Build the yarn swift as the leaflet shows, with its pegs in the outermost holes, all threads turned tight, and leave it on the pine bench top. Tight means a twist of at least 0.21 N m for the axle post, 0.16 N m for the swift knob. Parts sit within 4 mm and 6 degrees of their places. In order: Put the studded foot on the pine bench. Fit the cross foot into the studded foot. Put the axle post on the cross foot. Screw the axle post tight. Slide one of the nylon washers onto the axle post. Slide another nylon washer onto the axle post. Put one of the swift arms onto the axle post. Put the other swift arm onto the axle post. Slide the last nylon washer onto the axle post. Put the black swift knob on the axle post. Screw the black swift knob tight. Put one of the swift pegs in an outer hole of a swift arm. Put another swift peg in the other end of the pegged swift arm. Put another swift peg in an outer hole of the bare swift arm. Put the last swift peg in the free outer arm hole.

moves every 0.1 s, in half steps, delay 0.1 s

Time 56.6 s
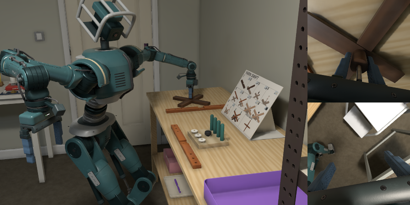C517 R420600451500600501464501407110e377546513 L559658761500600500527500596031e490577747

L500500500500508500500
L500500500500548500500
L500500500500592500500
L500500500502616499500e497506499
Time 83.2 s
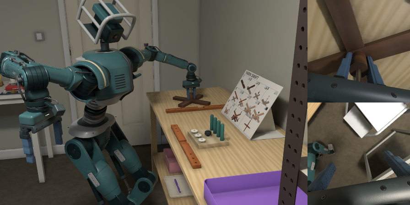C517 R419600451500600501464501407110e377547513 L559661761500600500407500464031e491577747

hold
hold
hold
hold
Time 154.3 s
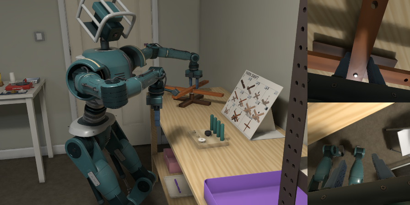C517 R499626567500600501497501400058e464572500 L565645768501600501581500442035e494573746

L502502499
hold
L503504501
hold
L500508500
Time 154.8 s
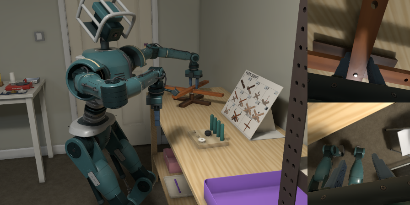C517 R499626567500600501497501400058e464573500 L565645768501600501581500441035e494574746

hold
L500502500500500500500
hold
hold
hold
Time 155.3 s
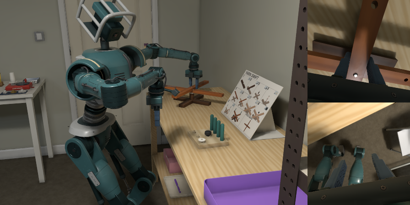C517 R499626567500600501497501400058e464573500 L565645768501600501581500441035e494573746

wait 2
L499504498502500499500
hold
L500502500502502499500
hold
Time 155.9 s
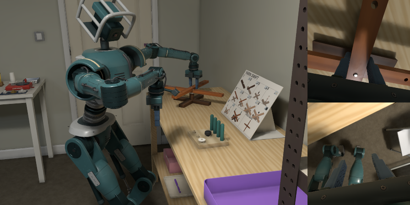C517 R499626567500600501497501400058e464572500 L565645768501600502581500441035e494573746

L498504501
hold
L497504499
hold
L499506498
hold
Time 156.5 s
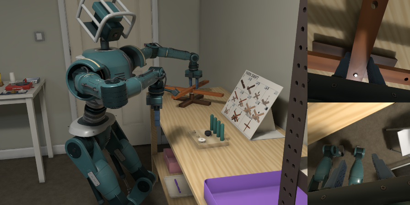C517 R499626567500600501497501400058e464573500 L565645768502600502581500441035e493573746

hold
L500506500
L501508502
L500510500
hold
L501502502500500500500
hold
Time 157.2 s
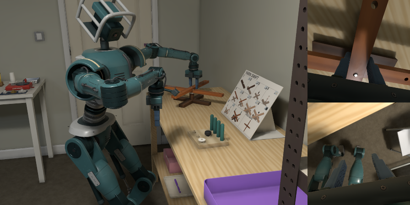C517 R499626567500600501497501400058e464572500 L565645768502600502581499441035e494573746

hold
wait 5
L504500503
L502500504502498499500
hold
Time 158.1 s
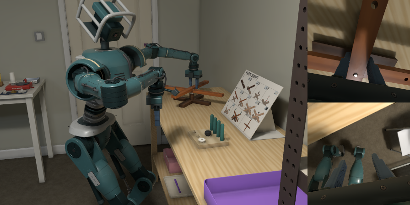C517 R499626567500600501497501400058e464572500 L565645768502600501581500441035e494573746

L498502501502500499500
hold
L497502499
L499504498
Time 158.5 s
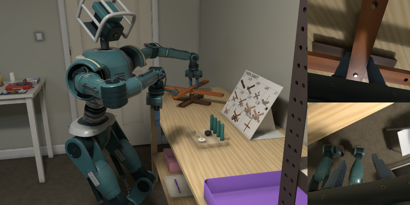C517 R499626567500600501497501400058e464572500 L565645768502600502581499441035e493573746

L501504497
L502504499
hold
L503504501
L503506501
L500508500
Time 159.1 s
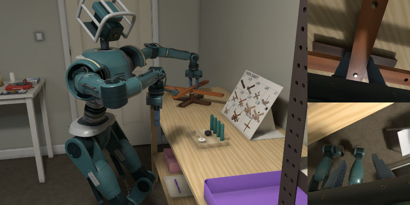C517 R499626567500600501497501400058e464573500 L565645768502600502581500441035e494573746

L500510500
L501502502500500500500
hold
hold
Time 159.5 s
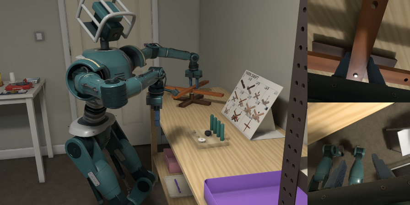C517 R499626567500600501497501400058e464573500 L565645768502600501581499441035e494573746

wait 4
L503500501
hold
L501500502
L499502503502500499500
L498502501
L497502499
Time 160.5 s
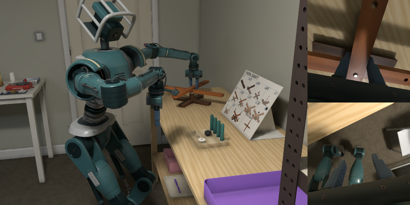C517 R499626567500600501497501400058e464572500 L565645768502600502581499441035e494573746

L498502496
L500504496
L503504496
L504504498
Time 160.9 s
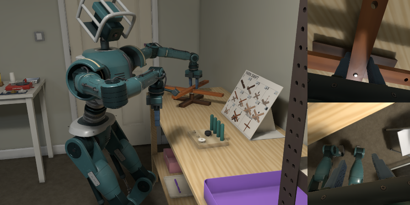C517 R499626567500600501497501400058e464572500 L565645768502600503581500441035e493572746

L504504500
L504506503500500500500
L503508501
L500502500500500500500
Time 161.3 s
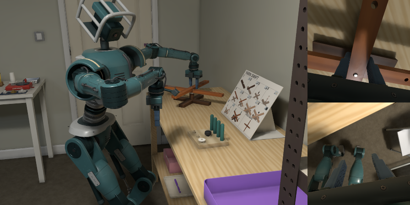C517 R499626567500600501497501400058e464573500 L565645768501600502581500441035e494573746

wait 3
L500504500
hold
hold
L499502498
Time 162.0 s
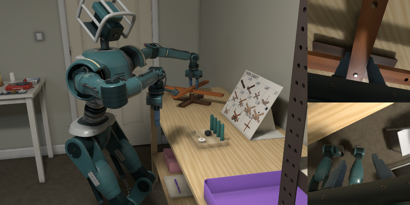C517 R499626567500600501497501400058e464572500 L565645768501600502581500441035e494573746

L499500498
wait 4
L502502499
L502504499
hold
L500506500
L500508500
L500510500502500499500
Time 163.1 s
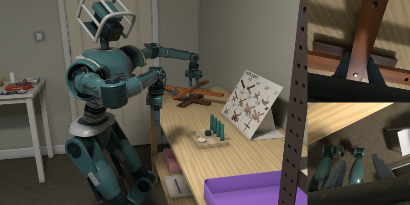C517 R499626567500600501497501400058e464572500 L565645768501600502581500441035e494573746

L500500500500500500500
hold
hold
hold
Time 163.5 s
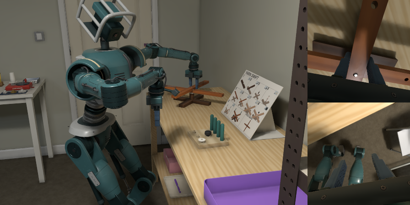C517 R499626567500600501497501400058e464573500 L565645768501600502581500441035e494573746

hold
hold
hold
L503502501
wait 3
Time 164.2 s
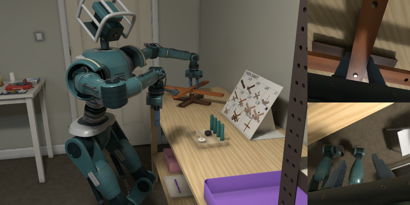C517 R499626567500600501497501400058e464572500 L565645768502600502581500441035e494573746

L500498500
hold
hold
L502500499
hold
L500502500
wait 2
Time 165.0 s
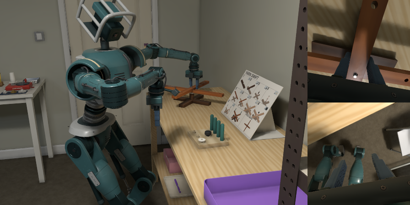C517 R499626567500600501497501400058e464572500 L565646768502600502581500441035e494573746

L500500500
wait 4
L500500500500498500500
hold
L500502500
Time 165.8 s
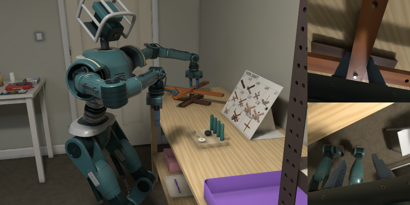C517 R499626567500600501497501400058e464573500 L565646768502600502581500442035e494573746

hold
L498500501
hold
L499500498
hold
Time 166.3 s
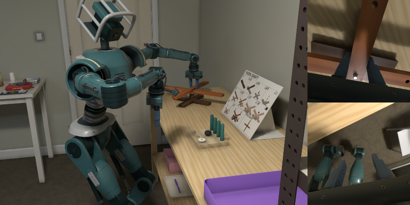C517 R499626567500600501497501400058e464573500 L565646768502600502581500442035e494573746

L502500499
hold
L501502502
L500506500
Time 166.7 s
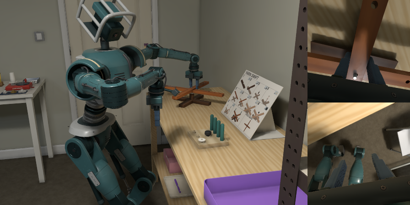C517 R499626567500600501497501400058e464573500 L565647768501600502581500442035e494574746

L500510500
L500510500
L500508500
hold
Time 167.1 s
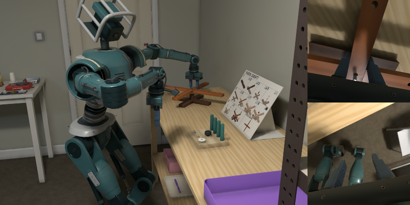C517 R499626567500600501497501400058e464573500 L565649768502600502581500442035e495574745

hold
L500502500500500500523
hold
hold
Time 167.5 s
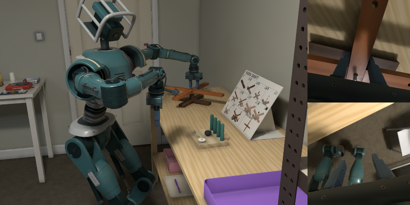C517 R499626567500600501497501400058e464573500 L565649768501600502581500442043e495574745

hold
hold
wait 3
L500492500
L500484500
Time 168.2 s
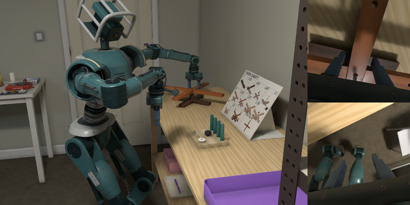C517 R499626567500600501497501400058e464573500 L565649768502600502581500442058e495574745

L500474500
L499468498500502500490
L499458485500504500500
L498454467500508500500
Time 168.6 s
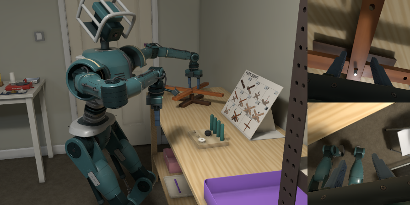C517 R499626567500600501497501400058e464573500 L565643768502600502581500441050e494573746

L496460428500518500500
L494472390500528500500
L491480371499534503500
L492482369499534503500
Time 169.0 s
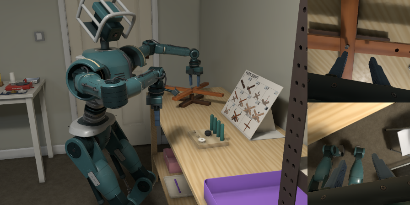C517 R499626567500600501497501400058e464573500 L564636751502600502571500430048e489568747

L492484369498534501500
L492486369498534501500
L491490367498534501500
L492492369500534500500
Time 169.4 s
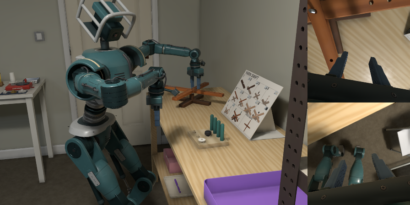C517 R499626567500600501497501400058e464572500 L562632724501600501552500415048e489568747

L492496369500534500500
L492498369498534501500
L493502368498534501500
L493504368498534501500e572560457
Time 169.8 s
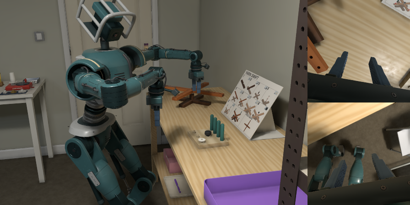C517 R499626567500600501497501400058e464572500 L560631696501600501529500404048e498576744

L492508369499534503500e578560443
L492508369501534502500
L491510367500534500500
L492510369498534501500
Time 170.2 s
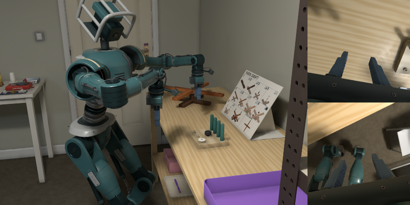C517 R499626567500600501497501400058e464572500 L558632669501600501505501400048e514589732

L493512370498534501500
L492516369498534501500e563518406
L492520369500534500500e557510402
L493522370500534500500e552498398
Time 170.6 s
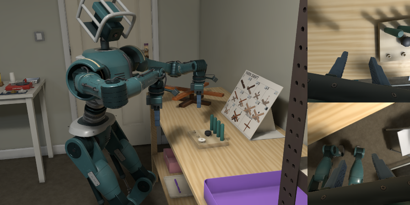C517 R499626567500600501497501400058e464572500 L556635641500600500480500402048e529598713

L491526371500532500500e542500396
L491526371500532500500e533502392
L491530371498534501500e522510387
L491532371498534501500e513510383
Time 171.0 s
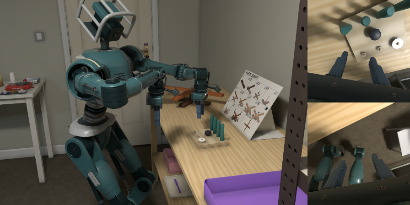C517 R499626567500600501497501400058e464572500 L554641615500600501458501409048e538598690

L492538378498532501500
L492544387500530500500
L497552425499520498500
L499552469
